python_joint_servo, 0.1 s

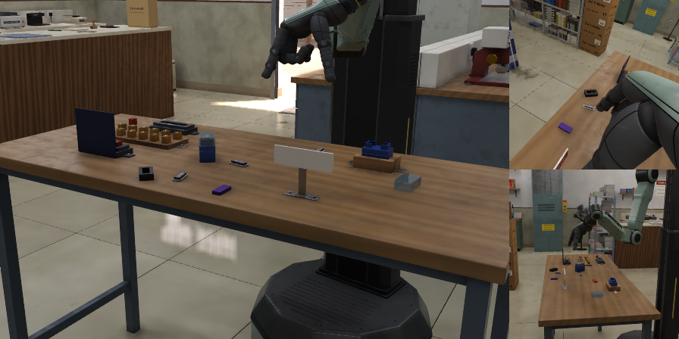R joints -41 11 114 -47 -112 96, 536 189 243, 36 12 -92, 32 -95 0, 80, tips 20 -13 147, 20 121 150, 8 52 91, -13 48 80. Torso joints 761. Base. Camera 1498 893 403, -73 -62 -29, -65 76 1
arm.servo_j([-0.710, 0.193, 1.987, -0.812, -1.956, 1.682])
arm.gripper.move(0.080)
arm.move_thumb(0.020, -0.013, 0.147)
arm.move_index(0.020, 0.121, 0.150)
arm.move_middle(0.008, 0.052, 0.091)
arm.move_ring(-0.013, 0.048, 0.080)
torso.move(0.761)
base.move(0.000, 0.000, 0.000)

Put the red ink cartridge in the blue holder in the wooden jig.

arm.servo_j([-0.716, 0.187, 2.002, -0.818, -1.962, 1.681])
arm.gripper.move(0.081)
arm.move_thumb(0.019, -0.013, 0.148)
arm.move_index(0.020, 0.125, 0.148)
arm.move_middle(0.008, 0.053, 0.089)
arm.move_ring(-0.013, 0.049, 0.081)
base.move(-0.012, 0.000, -0.016)
